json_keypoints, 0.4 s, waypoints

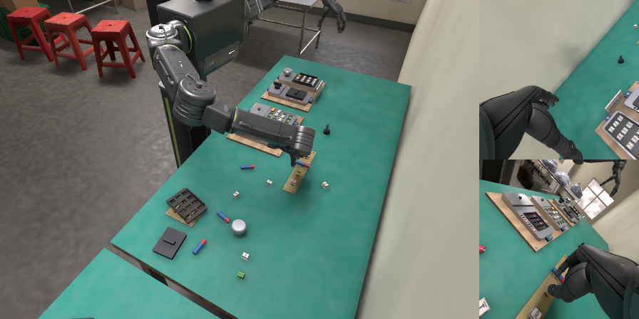R 539 -129 68, 0 0 -100, -34 94 0, 8, tips 13 25 104, 13 54 105, 6 36 62, -8 34 55, -18 32 50. L 328 465 264, 0 0 -100, -100 0 0, 81, tips 13 10 103, 18 -89 104, 3 -90 105, -11 -90 102, -24 -88 86. Base. Camera 811 -768 763, -43 55 -72, 79 62 0
{"right": {"points": [538.9, -129.3, 188.3, 543.9, -142.4, 68.3, 534.5, -116.3, 68.3], "thumb": [12.5, 24.8, 104.4], "index": [12.7, 54.1, 105.2], "middle": [5.5, 36.1, 62.4], "ring": [-8.1, 33.9, 55.2], "little": [-18.1, 32.4, 50.5]}, "left": {"points": [328.0, 465.1, 384.3, 277.5, 464.9, 264.4, 378.1, 464.9, 264.2], "thumb": [12.7, 10.4, 103.3], "index": [17.7, -89.1, 104.2], "middle": [3.4, -89.5, 105.2], "ring": [-10.5, -90.1, 102.1], "little": [-23.7, -87.9, 85.7]}, "base": [0.0, 0.0, 0.000]}

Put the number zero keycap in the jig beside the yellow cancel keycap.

{"right": {"points": [567.6, -162.8, 158.9, 570.2, -176.7, 39.0, 565.1, -149.1, 38.9], "thumb": [12.3, 24.6, 104.4], "index": [13.1, 53.7, 105.1], "middle": [5.5, 36.1, 62.6], "ring": [-8.2, 33.7, 55.3], "little": [-17.8, 32.9, 50.1]}, "left": {"points": [328.0, 465.0, 384.3, 277.5, 464.7, 264.4, 378.1, 464.7, 264.2]}, "base": [0.0, -0.2, 0.000]}
